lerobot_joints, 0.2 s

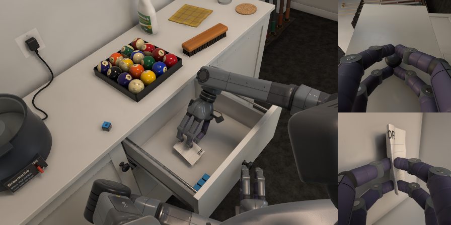R joints 73 6 -87 58 118 -80 -90, 598 160 57, -48 47 -74, -52 53 67, 0, tips 21 -11 174, 22 7 172, -22 10 172, -22 -8 172. L joints 48 31 -116 127 123 99 -81, 431 -40 82, 98 -18 0, 0 0 -100, 0, tips 22 8 175, 22 -9 176, -22 -10 176, -22 7 176. Torso joints 432. Camera -29 172 952, 66 4 -75, -5 -99 -10
{"right_j1.pos": 73.2, "right_j2.pos": 6.4, "right_j3.pos": -87.1, "right_j4.pos": 57.9, "right_j5.pos": 117.9, "right_j6.pos": -79.6, "right_j7.pos": -89.9, "right_grip.pos": 0, "right_thumb_x.pos": 21.3, "right_thumb_y.pos": -10.7, "right_thumb_z.pos": 173.8, "right_index_x.pos": 22.1, "right_index_y.pos": 7.2, "right_index_z.pos": 172.3, "right_middle_x.pos": -22.1, "right_middle_y.pos": 10.0, "right_middle_z.pos": 171.7, "right_ring_x.pos": -22.1, "right_ring_y.pos": -8.1, "right_ring_z.pos": 171.6, "left_j1.pos": 48.2, "left_j2.pos": 31.1, "left_j3.pos": -115.9, "left_j4.pos": 127.2, "left_j5.pos": 123.3, "left_j6.pos": 99.5, "left_j7.pos": -80.6, "left_grip.pos": 0, "left_thumb_x.pos": 22.1, "left_thumb_y.pos": 7.7, "left_thumb_z.pos": 175.4, "left_index_x.pos": 22.1, "left_index_y.pos": -8.5, "left_index_z.pos": 175.9, "left_middle_x.pos": -22.1, "left_middle_y.pos": -10.1, "left_middle_z.pos": 176.5, "left_ring_x.pos": -22.1, "left_ring_y.pos": 7.5, "left_ring_z.pos": 176.2, "t1.pos": 432.3}

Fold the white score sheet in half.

{"right_j1.pos": 72.1, "right_j2.pos": 5.2, "right_j3.pos": -86.5, "right_j4.pos": 53.4, "right_j5.pos": 117.3, "right_j6.pos": -80.8, "right_j7.pos": -93.2, "right_grip.pos": 0, "right_thumb_x.pos": 22.2, "right_thumb_y.pos": 12.6, "right_thumb_z.pos": 161.2, "right_index_x.pos": 22.1, "right_index_y.pos": -24.1, "right_index_z.pos": 154.1, "right_middle_x.pos": -22.1, "right_middle_y.pos": -19.9, "right_middle_z.pos": 154.7, "right_ring_x.pos": -22.1, "right_ring_y.pos": 21.4, "right_ring_z.pos": 154.5, "left_j1.pos": 48.8, "left_j2.pos": 30.8, "left_j3.pos": -115.7, "left_j4.pos": 127.0, "left_j5.pos": 123.7, "left_j6.pos": 97.8, "left_j7.pos": -80.6, "left_grip.pos": 0, "left_thumb_x.pos": 22.1, "left_thumb_y.pos": 4.7, "left_thumb_z.pos": 174.4, "left_index_x.pos": 22.1, "left_index_y.pos": -5.3, "left_index_z.pos": 174.7, "left_middle_x.pos": -22.1, "left_middle_y.pos": -2.9, "left_middle_z.pos": 173.7, "left_ring_x.pos": -22.1, "left_ring_y.pos": 1.4, "left_ring_z.pos": 174.1, "t1.pos": 432.2}
